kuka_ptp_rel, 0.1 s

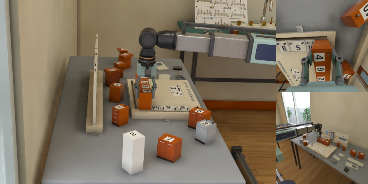R joints 8 92 119 108 0 -92 -98, 730 -90 58, 0 0 -100, 100 1 0, 49. Torso joints 662. Camera 896 1551 717, -8 -93 -37, -100 6 5

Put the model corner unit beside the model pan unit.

GRIP(39.3)
